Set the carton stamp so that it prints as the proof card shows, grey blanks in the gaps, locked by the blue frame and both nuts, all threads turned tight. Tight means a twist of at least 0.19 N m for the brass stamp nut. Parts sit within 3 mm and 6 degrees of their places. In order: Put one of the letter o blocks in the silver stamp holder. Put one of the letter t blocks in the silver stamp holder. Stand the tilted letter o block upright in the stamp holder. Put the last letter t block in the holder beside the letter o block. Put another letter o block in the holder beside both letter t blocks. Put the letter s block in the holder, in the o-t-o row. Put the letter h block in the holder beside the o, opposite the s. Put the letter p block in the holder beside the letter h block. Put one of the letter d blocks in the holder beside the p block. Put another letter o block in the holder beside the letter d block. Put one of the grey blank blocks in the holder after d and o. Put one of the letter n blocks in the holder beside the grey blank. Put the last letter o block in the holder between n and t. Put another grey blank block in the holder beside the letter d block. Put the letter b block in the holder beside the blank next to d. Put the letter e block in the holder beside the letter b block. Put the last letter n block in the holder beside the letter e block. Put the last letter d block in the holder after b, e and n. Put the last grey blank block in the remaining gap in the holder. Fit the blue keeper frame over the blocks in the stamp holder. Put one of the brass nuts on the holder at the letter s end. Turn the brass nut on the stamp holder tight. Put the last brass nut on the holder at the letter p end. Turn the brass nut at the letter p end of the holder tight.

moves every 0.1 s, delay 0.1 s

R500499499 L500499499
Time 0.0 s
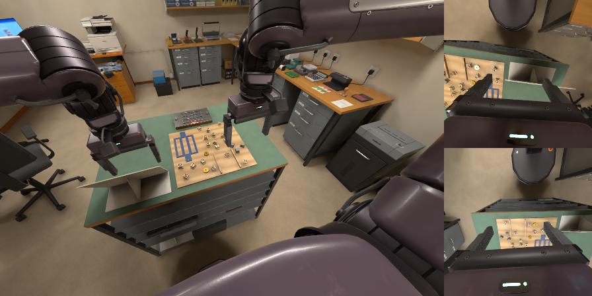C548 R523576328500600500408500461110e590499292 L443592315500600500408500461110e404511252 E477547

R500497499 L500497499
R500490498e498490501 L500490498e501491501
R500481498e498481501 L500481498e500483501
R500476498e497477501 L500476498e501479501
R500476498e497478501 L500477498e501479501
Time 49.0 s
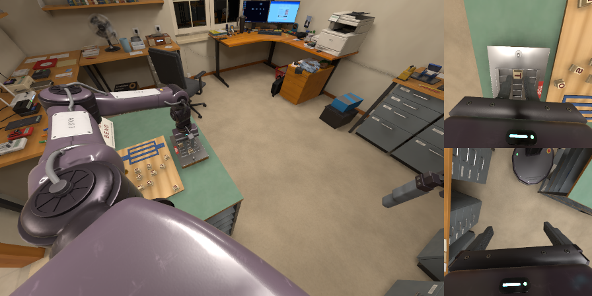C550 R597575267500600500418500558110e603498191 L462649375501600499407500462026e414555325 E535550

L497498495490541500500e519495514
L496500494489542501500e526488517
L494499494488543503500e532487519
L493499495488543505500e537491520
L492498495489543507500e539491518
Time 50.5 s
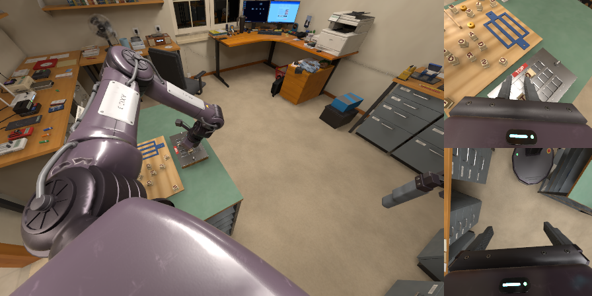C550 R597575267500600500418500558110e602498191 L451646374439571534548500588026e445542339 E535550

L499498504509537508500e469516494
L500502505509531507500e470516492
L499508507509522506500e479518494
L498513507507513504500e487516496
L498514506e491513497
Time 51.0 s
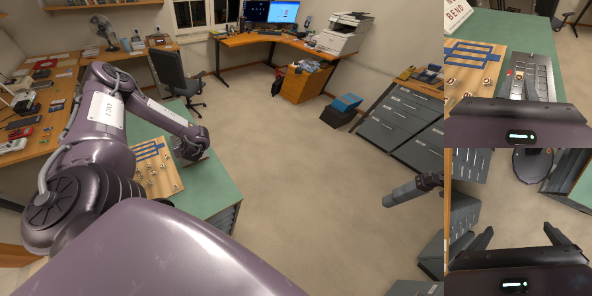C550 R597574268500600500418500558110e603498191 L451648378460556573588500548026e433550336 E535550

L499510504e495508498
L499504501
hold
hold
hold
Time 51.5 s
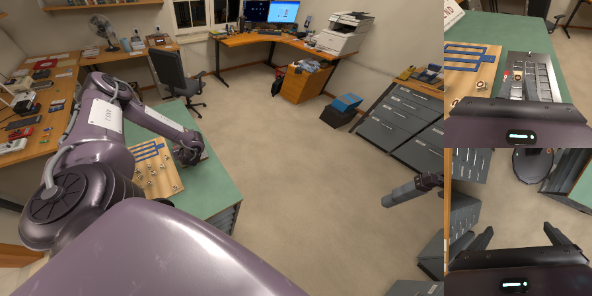C550 R597575268500600500418500558110e603498191 L450652379461554574589500546026e430553335 E535550

L498503502503501501500
L497506505505501502500e507510503
L496507507e501508501
L495506508e498501499
L495504508e498498499
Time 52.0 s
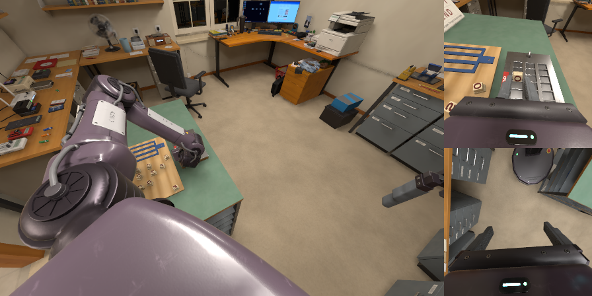C550 R597575268500600500418500558110e603498191 L449655382461550577589500545026e431555335 E535550

L496503505e499499499
L498501502e499500500
hold
hold
L500499499500500500487
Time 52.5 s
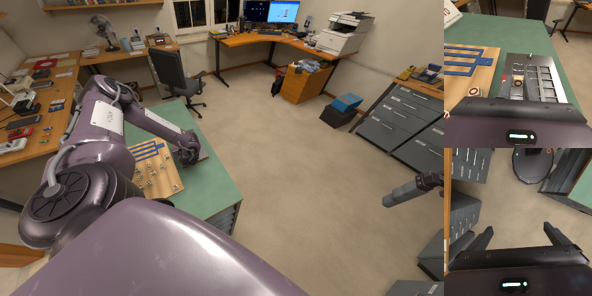C550 R597575268500600500418500558110e603498191 L447656385461551577589500545026e430554335 E535550

hold
hold
hold
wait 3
L500499498500500500492
hold
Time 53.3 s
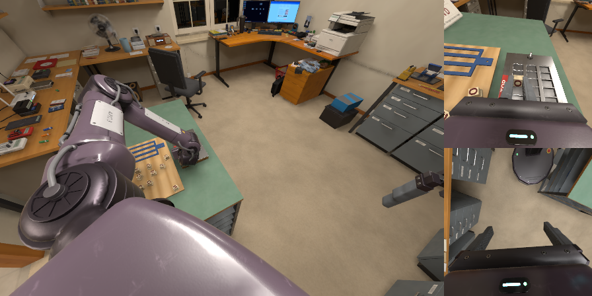C550 R597575268500600500418500558110e603498191 L447656385461551577589500545018e430554335 E535550

hold
L500495498
L500490498e490499495
L500485499497500499500e479495489
L499483499493500496500e468490483
L499488500485500492500e458494472
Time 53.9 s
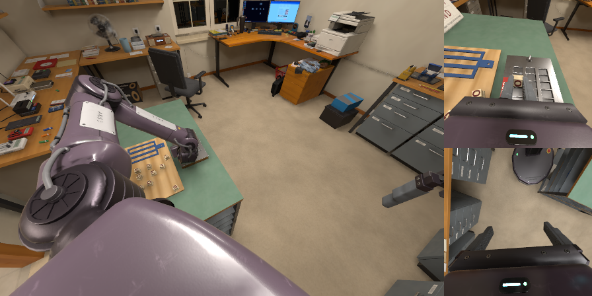C550 R597575267500600500418500558110e603498191 L447651385462556574589500546018e421552330 E535550

L499494501478500489500e458504467
L499496502473500486500e469507473
L498498502470500484500e485503485
L499500501468500484500
L501500500469500484500
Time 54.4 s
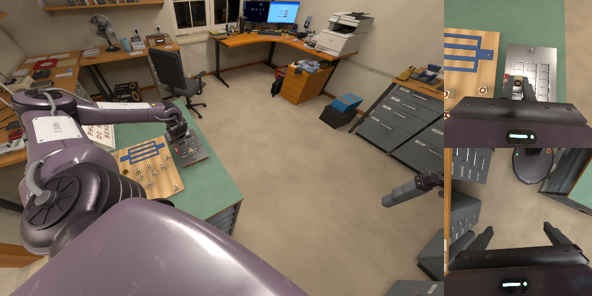C550 R597575268500600500418500558110e603498192 L447650386482592535589500546018e408553319 E535550

L501501499473500486500
L501501498479500489500
L501500497486500493500
L500499497492500496500
L500499498497500498500
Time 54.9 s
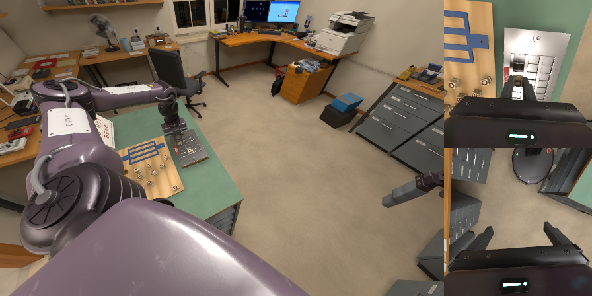C550 R597575267500600500418500558110e603498191 L447650386499600501589500546018e415552325 E535550

hold
hold
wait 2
L501503498
L501507498
L500508498
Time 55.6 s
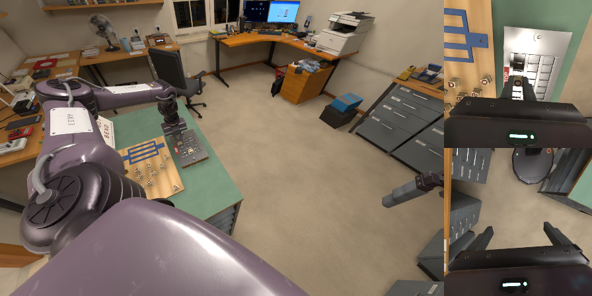C550 R597575267500600500418500558110e603498191 L447651386500600500589500546018e415552325 E535550

L500506499
L500504499
L500502499
L500501498
hold
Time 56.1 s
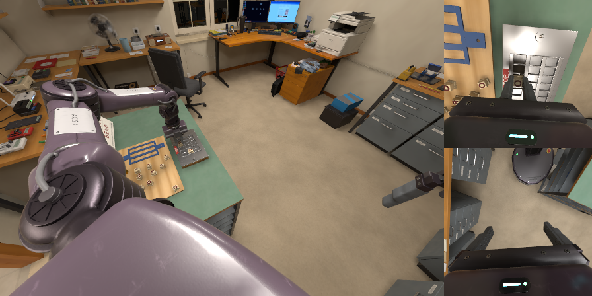C550 R597575267500600500418500558110e603498191 L447655386500600500589500546018e416552326 E535550

hold
L501498499
hold
L500499499500499500500
L500501499
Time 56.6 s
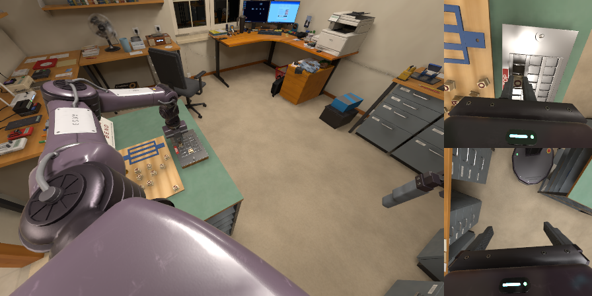C550 R597575267500600500418500558110e603498191 L447655386500600500589500546018e416553326 E535550

L500502499
L500503498
L500503498
L500503499
hold
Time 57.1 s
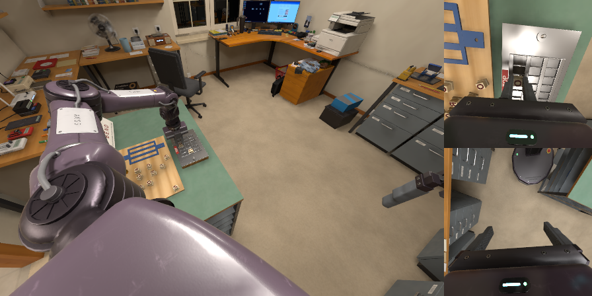C550 R597575267500600500418500558110e603498191 L447657386500600500588500547018e417553327 E535550

hold
hold
L500498498500500500510
L500498498500500500508
hold
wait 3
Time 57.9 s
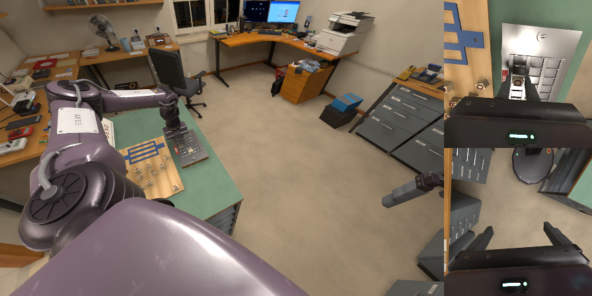C550 R597575267500600500418500558110e603498191 L447657386500600500589500547026e417553327 E535550

L500493499
L500481499
L493474496500494500500
L480476491500484500500
L463484486500472500500
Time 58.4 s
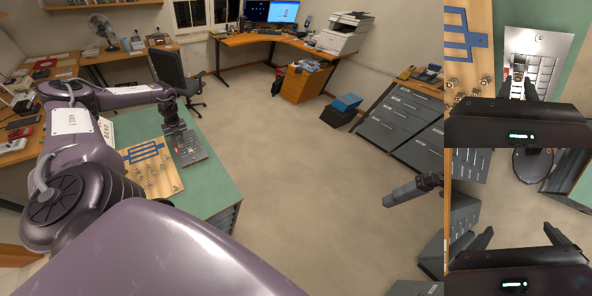C550 R597575267500600500418500558110e603498191 L445651386500600500587500550026e414552325 E535550

L448495481500460500500
L439502478500454500500
L437505477500452500500
L438505478500451500500
L439504478500451500500
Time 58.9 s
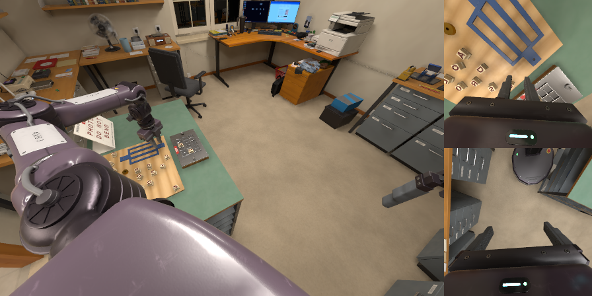C550 R597575268500600500418500558110e604498191 L414649375500600500521500598026e398556305 E535550

L438504478500452500500
L437504477500452500500e490498481
L438504478500452500500
L438504478500452500500
L444504480500456500500
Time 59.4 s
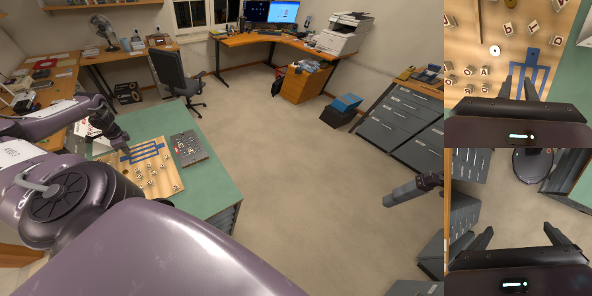C550 R597575268500600500418500558110e603498192 L383651365500600500442500581026e393556296 E535550

L453504483500463500500
L467506488500474500500
L483510493500486501500
L494509497500494501500
hold
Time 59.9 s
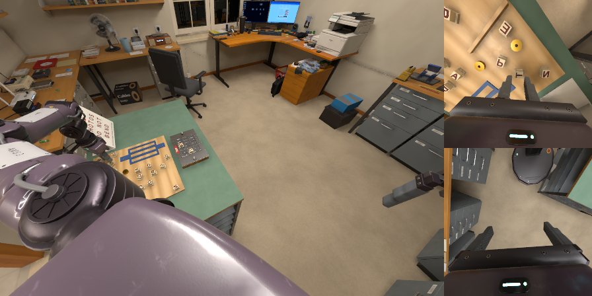C550 R598575268500600500418500558110e604498192 L361656358500600500406500533026e393557297 E535550

L500499498
L500499498
L500499498
L500502499500501500500
L501509499
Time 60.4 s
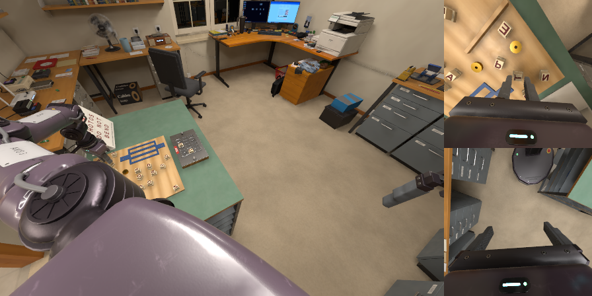C550 R598575268500600500418500558110e604498192 L361657358500600500406500533026e393558298 E535550

L501513500
L501512499
L501508499
hold
hold
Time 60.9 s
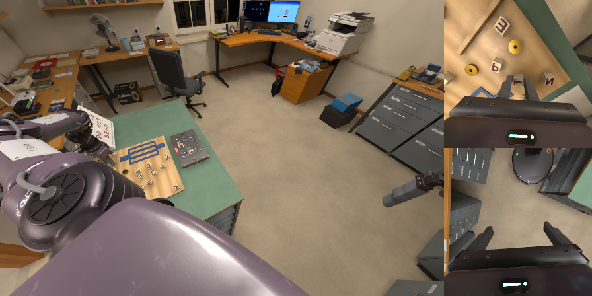C550 R598575268500600500418500558110e604498191 L361663358500600500406500534026e395558300 E535550

L500499497500500500487
hold
hold
hold
hold
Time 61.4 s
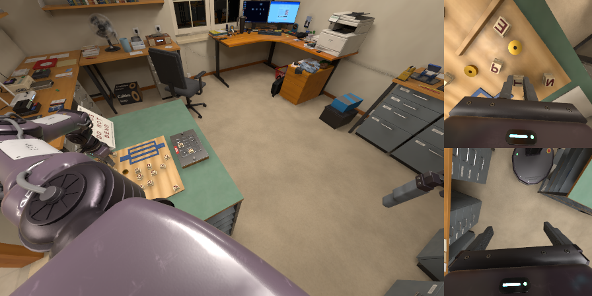C550 R598575268500600500418500558110e604498192 L361663358500600500406500534019e395558300 E535550

hold
L501498499500500500492
hold
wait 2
L500488498
L501477499500501500500
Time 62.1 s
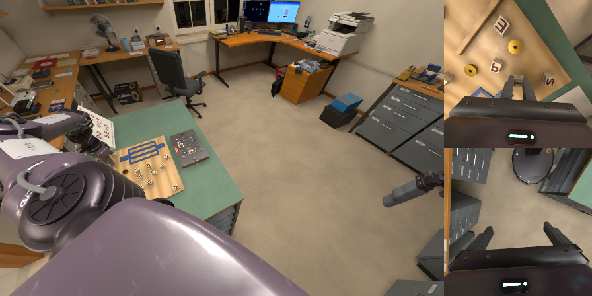C550 R598575268500600500418500558110e604498191 L361662358500600500406500534018e394558300 E535550

L506471499500504500500
L514470501500510500500
L530478506500522500500
L548490511500535500500
L557497514500542500500
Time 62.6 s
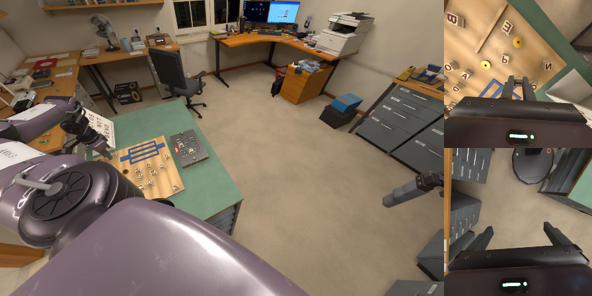C550 R598575268500600500418500558110e604498192 L370649361500600500417500556018e392555294 E535550

L560498514500544500500
L560498514500544500500
L559498513501544500500
L559498513500544499500
L559498514500544499500
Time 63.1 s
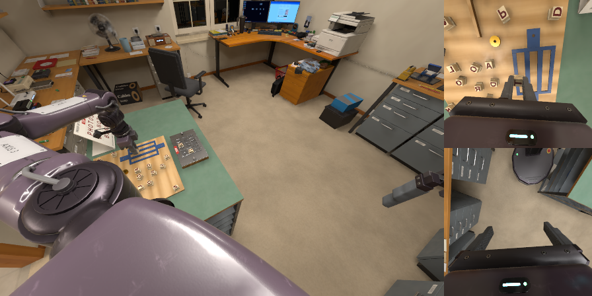C550 R597575268500600500418500558110e603498191 L403649368499600500487500599018e395553301 E535550

L560498514500544500500
L559498514500544500500
L558498513500543500500
L556498513501541499500
L549499511501536499500
